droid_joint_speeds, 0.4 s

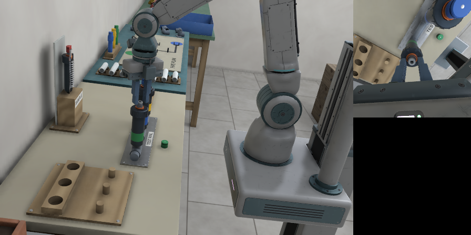R joints 1 10 0 117 0 53 52, 464 -9 1020, 0 0 -100, -81 -59 0, 24. Torso joints 505. Camera 390 1003 1469, -3 -90 -44, -99 -2 12

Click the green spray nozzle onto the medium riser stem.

[0.02, -0.09, 0.00, -0.04, 0.00, 0.13, -0.09, 0.78, 0.000]
